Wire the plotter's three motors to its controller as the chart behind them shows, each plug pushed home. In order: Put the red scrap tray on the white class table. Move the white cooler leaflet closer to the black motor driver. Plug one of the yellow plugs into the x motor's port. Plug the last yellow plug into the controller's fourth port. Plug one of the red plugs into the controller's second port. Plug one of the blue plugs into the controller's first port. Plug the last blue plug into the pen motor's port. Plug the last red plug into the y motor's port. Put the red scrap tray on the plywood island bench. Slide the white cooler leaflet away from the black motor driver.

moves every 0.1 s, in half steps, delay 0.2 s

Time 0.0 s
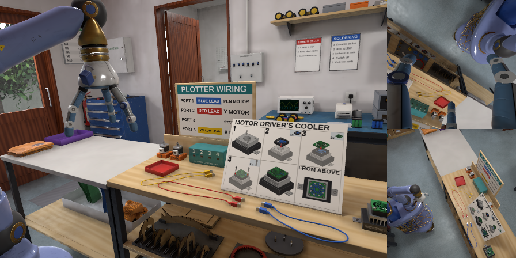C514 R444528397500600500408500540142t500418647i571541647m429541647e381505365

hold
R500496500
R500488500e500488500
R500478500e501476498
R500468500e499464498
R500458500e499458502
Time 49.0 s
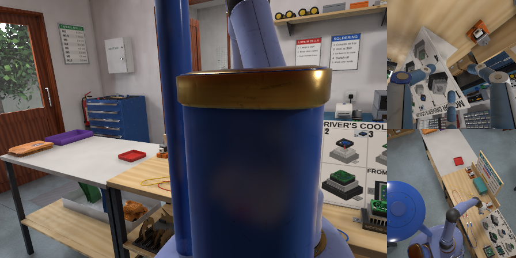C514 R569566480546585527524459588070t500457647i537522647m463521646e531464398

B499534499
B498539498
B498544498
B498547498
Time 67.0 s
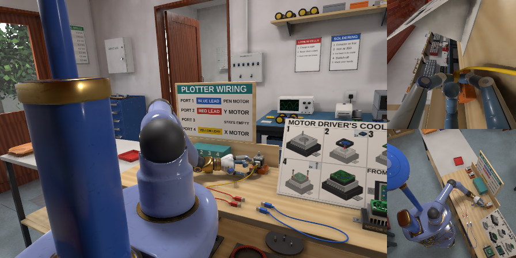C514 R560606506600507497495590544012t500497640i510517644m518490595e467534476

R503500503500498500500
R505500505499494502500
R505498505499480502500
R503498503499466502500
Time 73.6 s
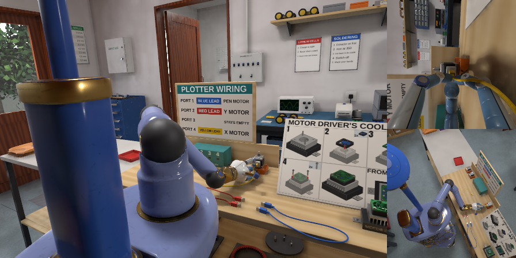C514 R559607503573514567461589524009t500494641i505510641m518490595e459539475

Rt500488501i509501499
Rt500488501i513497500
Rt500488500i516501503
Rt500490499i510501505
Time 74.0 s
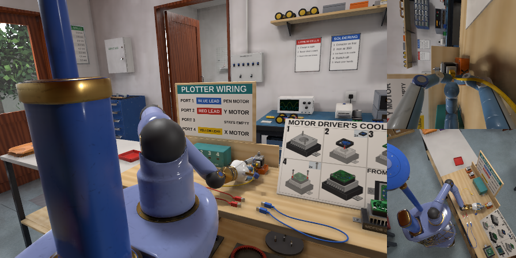C514 R559607503573513567461589524013t500490640i508512641m518490595e459539474

Rt500495499i505501504
Rt500499500i502500503
Ri500499502
hold
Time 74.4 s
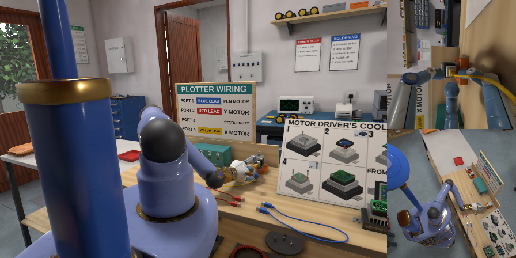C514 R559607503573514567461589524028t500477640i520512646m518490595e459539474

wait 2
R495498503499508502500
R488498505500516506500
R478494510502528513500
R473490513503538518500e467436484
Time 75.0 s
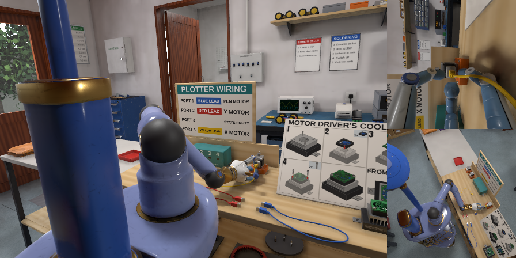C514 R559607503575515564461589525028t500478640i520511647m518490595e458536474

R473486515504546522500e468428481
R478482512505550526500e474430480
R480478511506550529500e491428481
R483478510507550527500e518428487
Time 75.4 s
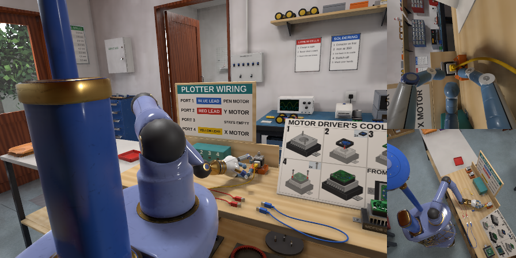C514 R554605505587524542459582539028t500478640i520511647m518490595e452522470

R487480511505550526500e546432492
R490480507504546524500e561438497
R493486504503534519500
R495490503502522513500
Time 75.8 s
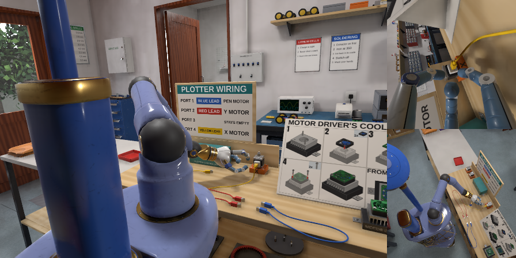C514 R550602506591538516460573555028t500478640i520511647m518490595e455511469

R499494502
R502496501499504502500
hold
hold
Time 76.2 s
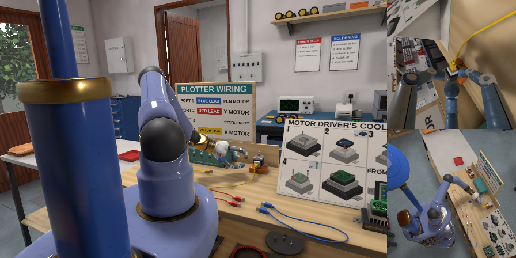C514 R549600507589546501463568563028t500478640i520511647m518490595e464505468

hold
R498492499503502503500
R494486500507506506500
R484484506513514514500
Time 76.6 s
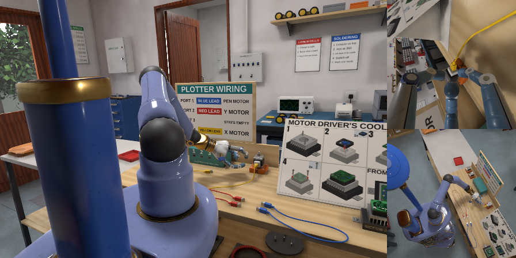C514 R549600507589547500464569563028t500478640i520511647m518490595e464505468

R476486510521522522500
R470488512530528533500
R463492514535532537500
R460496516537534538500
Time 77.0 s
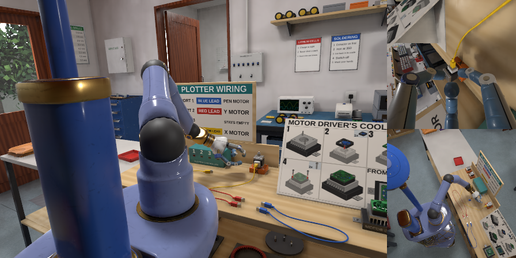C514 R545597508582557497464556575028t500478640i520511647m518490595e470496465

R460500516537534538500
R461500514540534534500
R459502513544534529500
R457504513547534526500
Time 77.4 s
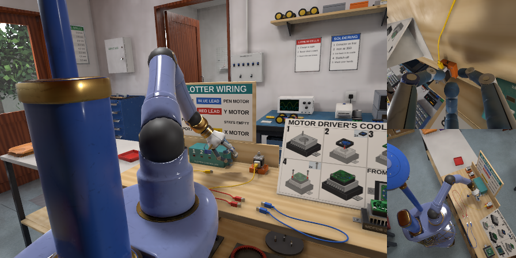C514 R536597511566575496472528592028t500478640i520511647m518490595e475490461

R457506513547534524500
R455506512546536521500
R448508514543540516500
R439510518537546510500
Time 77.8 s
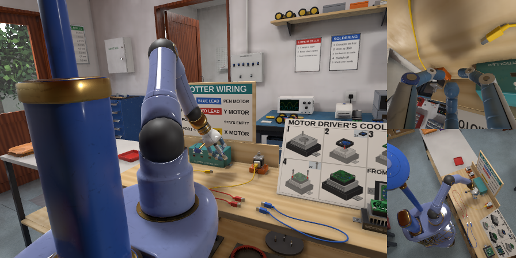C514 R526598515549586511499488599028t500478640i520511647m518490595e474484456

R436512521530548504500
R443518519522542502500
R454524516518534501500
R472526511511520499500
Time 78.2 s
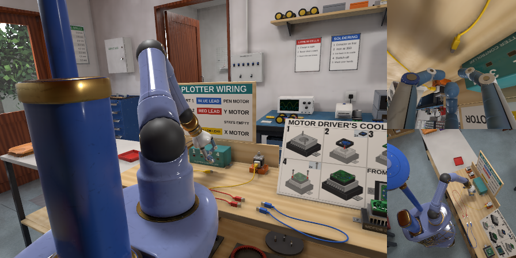C514 R513600519549586516532465588028t500478640i520511647m518490595e462487457

R486524504504508499500
R498514501
hold
hold
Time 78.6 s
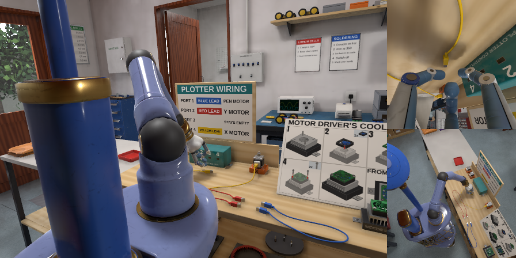C514 R508605520551585515544459580028t500478640i520511647m518490595e457492460

hold
R499508496498502501500
R498520493
R500530494498502501500
R502532494498502501500
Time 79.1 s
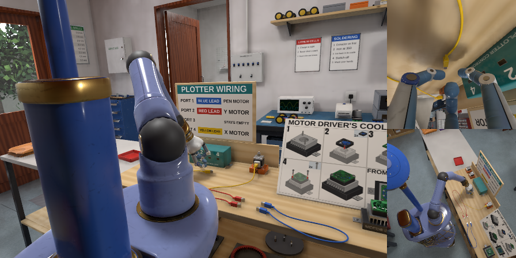C514 R508606520551585515544460580028t500478640i520511647m518490595e457493460

R505526495498502501500
R505518497
hold
R500502500
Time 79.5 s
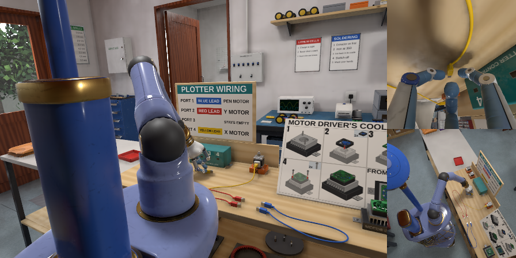C514 R508612519550586512546462580028t500478640i520511647m518490595e457497462

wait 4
R499498502
hold
hold
hold
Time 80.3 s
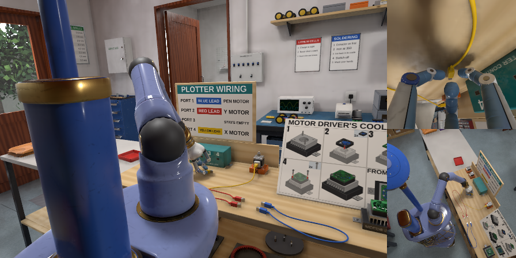C514 R509613519550586512546462580028t500478640i520511647m518490595e457497463

R504502501
R509504505
R509508505
R506508502
R502506501
